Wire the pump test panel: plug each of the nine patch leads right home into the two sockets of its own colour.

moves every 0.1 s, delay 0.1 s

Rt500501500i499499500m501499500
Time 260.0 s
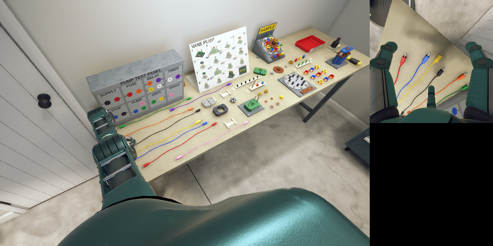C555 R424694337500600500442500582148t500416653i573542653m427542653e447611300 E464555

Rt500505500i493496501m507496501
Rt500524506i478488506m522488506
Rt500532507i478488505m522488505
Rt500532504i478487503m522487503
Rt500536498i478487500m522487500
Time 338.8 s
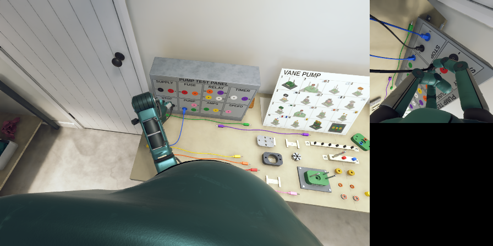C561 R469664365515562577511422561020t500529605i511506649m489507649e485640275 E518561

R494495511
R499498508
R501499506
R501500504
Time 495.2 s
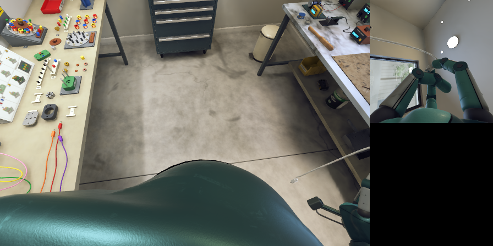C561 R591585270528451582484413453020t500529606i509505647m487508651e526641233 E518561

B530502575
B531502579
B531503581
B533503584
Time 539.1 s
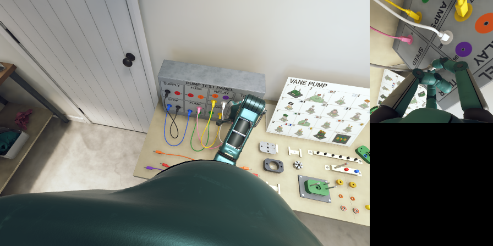C561 R555667362517562577514422561020t500529606i510506648m487507649e516639275 E518561

hold
hold
hold
Ri497498496m504498496
Rt500500501i509505499m491505499
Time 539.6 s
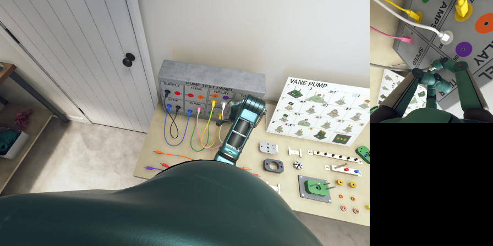C561 R555667362517562577514422561021t500530606i510506648m487507649e516639275 E518561

Rm491505498
Ri509505498m491505498
Ri509505502m494503502
Rt500500498i504502504m499501504
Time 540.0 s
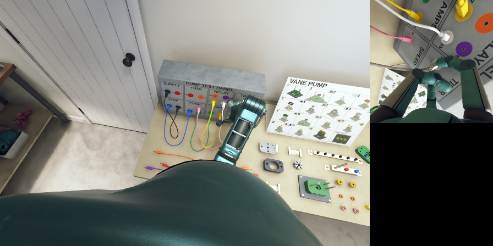C561 R555667362517562577514422561034t500529607i519511646m478513647e516639275 E518561

Ri499499504m503498504
Ri498499503m503498502
Ri498499503m502499501
Rt500500501
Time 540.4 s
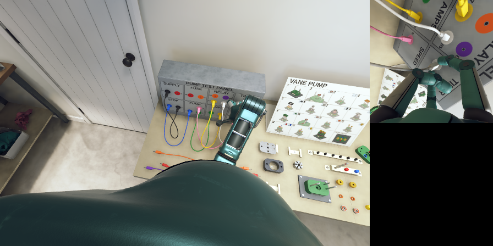C561 R555667362517562577514422561035t500530605i521512651m479512652e516639275 E518561

hold
Rt500500501
R500499500t500500501
R499498497
R498496493
R497495486501502500500
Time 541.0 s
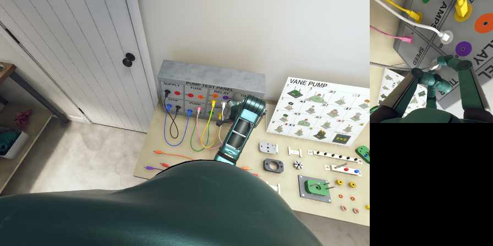C561 R555667361517562577514422561035t500530606i520512653m479512652e516639275 E518561

R496496479501505500500
R494500470500509500500
R493504464499512500500
R492510461499515500500
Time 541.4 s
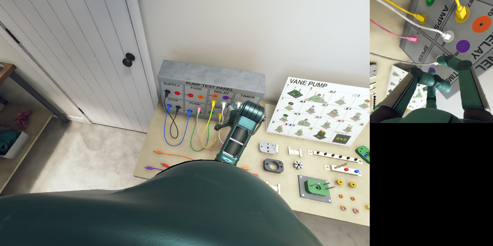C561 R554666353522562576518421559035t500530606i520512653m479512652e512642268 E518561

R493514460500517500500
R493516461500519500500
R493516462500519500500
R494518465500519500500
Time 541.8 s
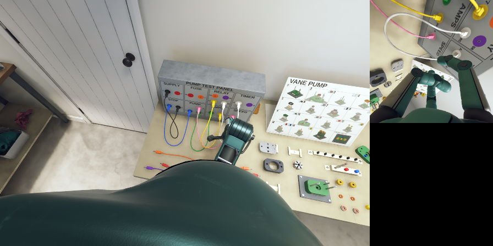C561 R551671337539562568531422554035t500530606i520512653m479512652e503646254 E518561

R495519469500518500500
R495520473499518500500
R496520475499519500500
R497521478500519500500
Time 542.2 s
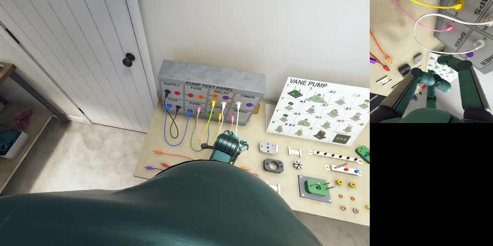C561 R549678323555562555544422544035t500530607i520512653m479512652e497647242 E518561

R499522480500519500500
R501522482500519500500
R504521485500519501500
R509522487500518501500
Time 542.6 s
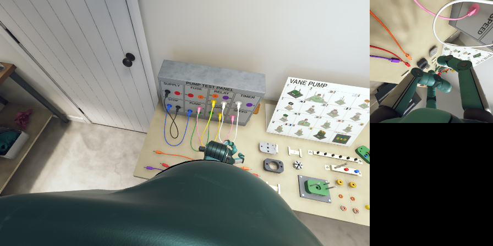C561 R549687314568562538554422530035t500530606i520512653m479512652e495647237 E518561

R514523489499518501500
R521525490499518501500
R527525492500517501500
R527524493500514501500
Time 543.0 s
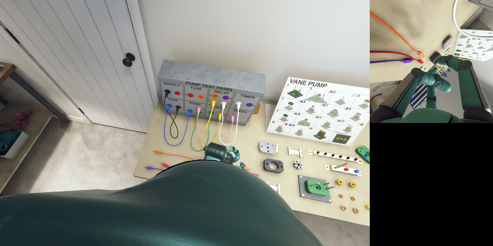C561 R554697309575563519561423515035t500530607i520512653m479512652e496647240 E518561

R523520496500511500500
R514515498500506500500
R507511499500503500500
R502507499
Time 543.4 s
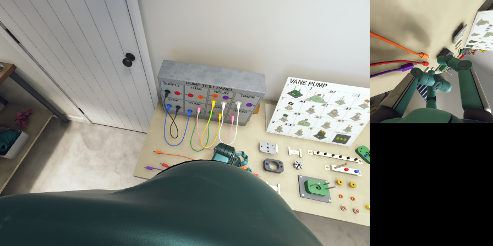C561 R564705306577564506563423505035t500530606i520512653m479512652e498647246 E518561

R501504500
R500502500
hold
hold
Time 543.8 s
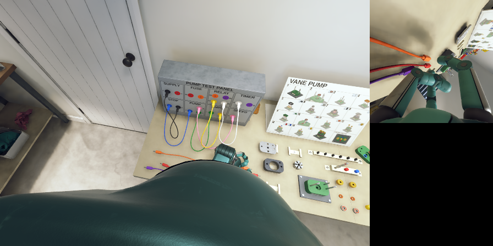C561 R564708306577564505564423505035t500530606i520512653m479512652e499647247 E518561

R499502500
R499505499500499501500
R499509499500498501500
R500512499
R500512499500499500500
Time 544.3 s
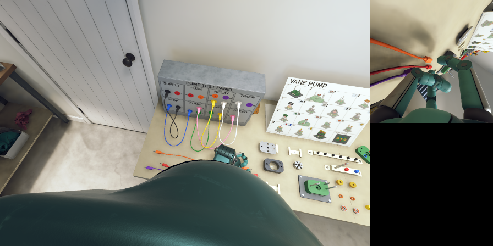C561 R564709306576564506564423505035t500530607i520512653m479512652e499647247 E518561

R500510500500499500500
R500508500
R500506500
hold
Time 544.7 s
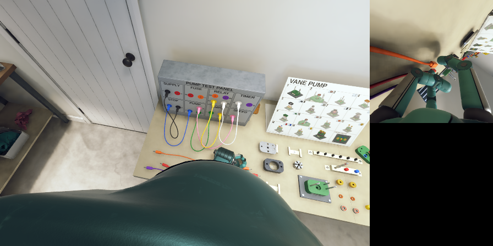C561 R564714305576564507564424506035t500530606i520512653m479512652e499647247 E518561

hold
hold
hold
Ri491495500m509495500
Ri482489490m517490492
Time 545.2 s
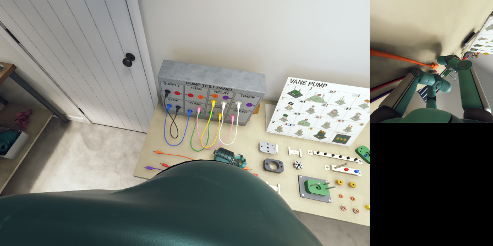C561 R564715305576564507564424506035t500530606i520512653m479512652e499647247 E518561

Ri482489490m518489490
Ri482490488m518490488
Ri483490488m517490488
hold
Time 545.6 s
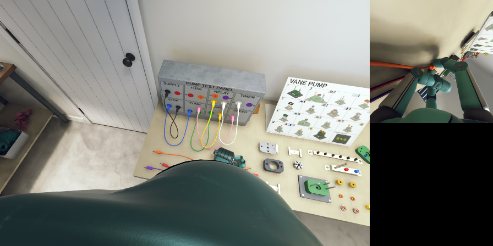C561 R564715306576564507564423506021t500530606i511506649m488507649e499647247 E518561

hold
hold
hold
R500497500m517490488
R500492499500499500500
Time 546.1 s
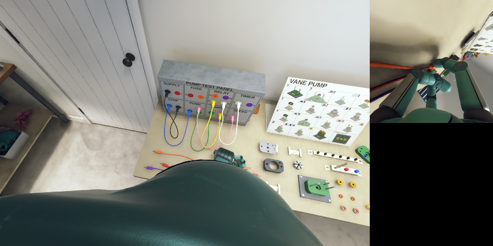C561 R564715306576564507564423506021t500530606i511506649m488507649e499647247 E518561

R501484497500496499500
R502478493500493498500
R502472490501489497500
R501469489501486496500
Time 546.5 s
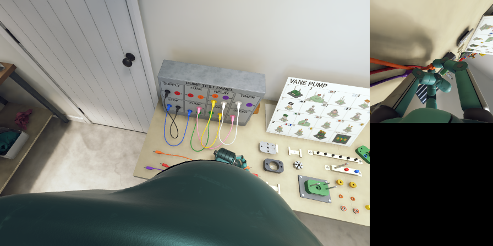C561 R564709304576564511563423510021t500530607i511506649m488507649e497647244 E518561

R496468493501483496500
R489468500501482496500
R480468510501482496500
R472468518501481497500
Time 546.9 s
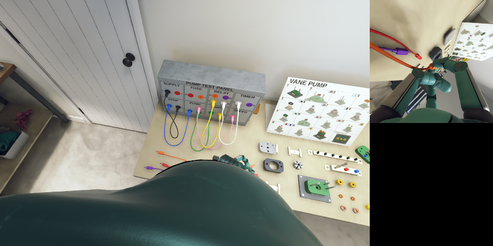C561 R563696302575560530555420522021t500530606i511506649m488507649e491646235 E518561

R467468523502481498500
R464468524502481498500
R462469524501481498500
R462471524500480499500
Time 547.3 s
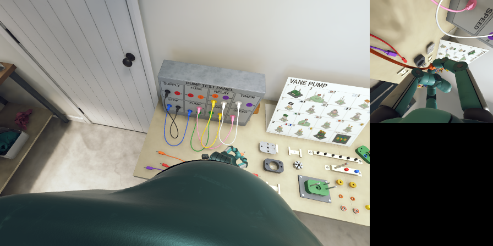C561 R549682311566556550545417534021t500530606i511506649m488507649e491646230 E518561

R463472526500480500500
R465474528500481501500
R471478534500482501500
R478482539499482501500
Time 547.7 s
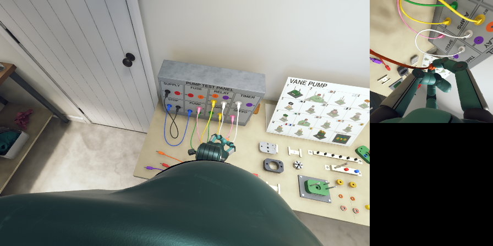C561 R534670322550556566533417545021t500530606i511506648m488507649e494646232 E518561

R486486546499482501500
R493489551498483501500
R497491551498484501500
R499492548498486501500
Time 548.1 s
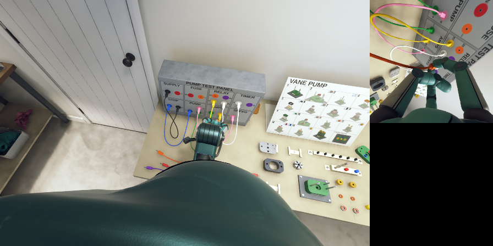C561 R526664341531558576522418553021t500530606i511506648m488507649e499647250 E518561

R500494538499490501500
R500495529499493500500
R500498519500496500500
R501499511
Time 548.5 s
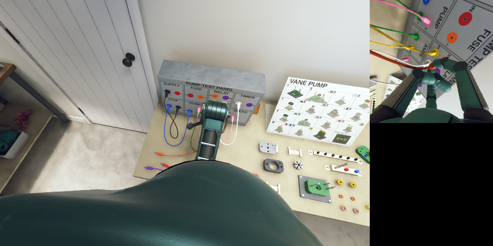C561 R526662357518560578514420558020t500530607i511506648m488507649e503644266 E518561

R502500506
R501499503500500500500
hold
R500500500
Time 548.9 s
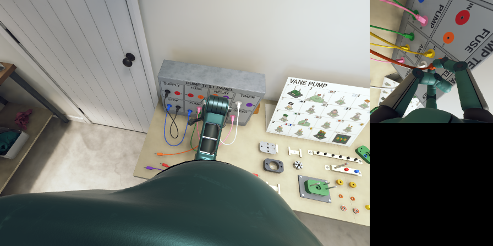C561 R527661361517559579513420558021t500530606i511506648m488507649e504643269 E518561

hold
hold
R500500501
R501500502499500500500
R501500504
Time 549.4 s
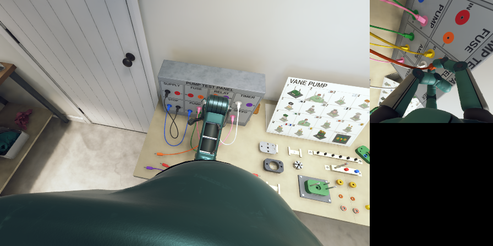C561 R527662362517559578513420558020t500530607i511506648m488507649e504643269 E518561

R501500504499500500500
R501500504
R501499505
R501499506
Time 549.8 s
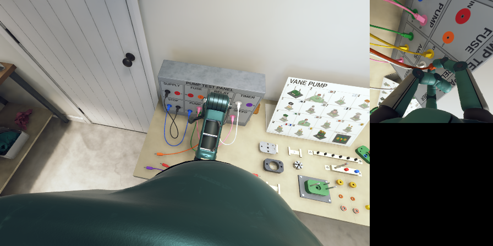C561 R527662363517561578513420559021t500530606i511506648m488507649e504642271 E518561

R501500506
R501500506
R501500506
R502500506
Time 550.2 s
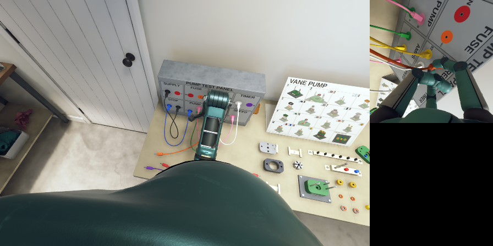C561 R527661366517561578513420559020t500530606i510506648m488507649e505641273 E518561

R502500507
R502500509
R502500509
R503500510
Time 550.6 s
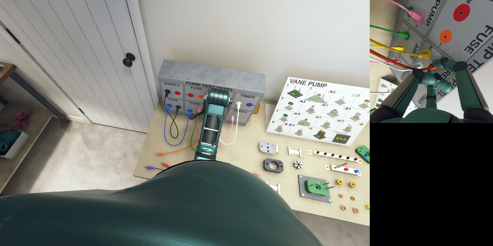C561 R528662368517561578513421559020t500530606i510506648m488507649e506641276 E518561

R503500511
R503500513
R504500515
R504501514
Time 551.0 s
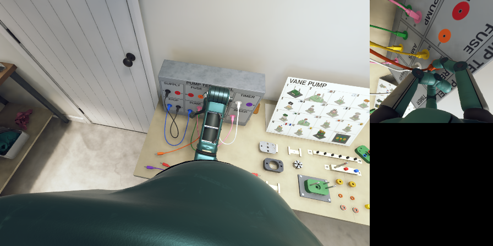C560 R528662370517561577513421560020t500530606i510506647m488507648e506640278 E518561

R501502503500500500500
R501501503
hold
Rt500500498
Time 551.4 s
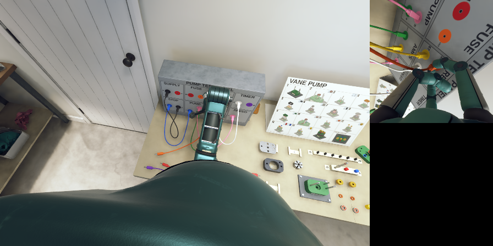C561 R528662369517561577513421560020t500530607i510506647m488507648e506640277 E518561

hold
hold
R501500501501500500500
R501500498
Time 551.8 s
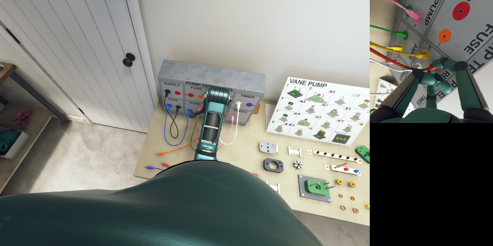C561 R528661369517561577513421560020t500530605i510506647m488507648e506640278 E518561

R500500498
R500500498
hold
hold
